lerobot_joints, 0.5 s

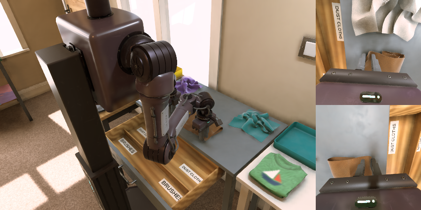R joints -9 4 -27 99 55 -90 -119, 364 -146 818, -1 0 -100, -100 0 1, 20. L joints -8 3 -17 99 -25 -89 -48, 377 102 818, 1 0 -100, 100 0 1, 16. Torso joints 848. Base. Camera -238 -684 1613, 45 67 -59, 78 -61 -10
{"right_j1.pos": -8.6, "right_j2.pos": 4.2, "right_j3.pos": -26.5, "right_j4.pos": 99.3, "right_j5.pos": 55.4, "right_j6.pos": -89.9, "right_j7.pos": -118.7, "right_grip.pos": 19, "left_j1.pos": -8.3, "left_j2.pos": 3.2, "left_j3.pos": -17.0, "left_j4.pos": 98.7, "left_j5.pos": -25.1, "left_j6.pos": -89.3, "left_j7.pos": -47.6, "left_grip.pos": 15, "t1.pos": 847.7, "forward.pos": 0.0, "left.pos": 0.0, "turn_left.pos": 0.0}

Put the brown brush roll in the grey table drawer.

{"right_j1.pos": -10.7, "right_j2.pos": 5.0, "right_j3.pos": -26.4, "right_j4.pos": 102.1, "right_j5.pos": 55.6, "right_j6.pos": -89.9, "right_j7.pos": -119.0, "right_grip.pos": 19, "left_j1.pos": -10.7, "left_j2.pos": 3.2, "left_j3.pos": -16.4, "left_j4.pos": 101.4, "left_j5.pos": -25.6, "left_j6.pos": -89.6, "left_j7.pos": -47.7, "left_grip.pos": 15, "t1.pos": 847.7, "forward.pos": 0.1, "left.pos": -0.1, "turn_left.pos": 0.0}
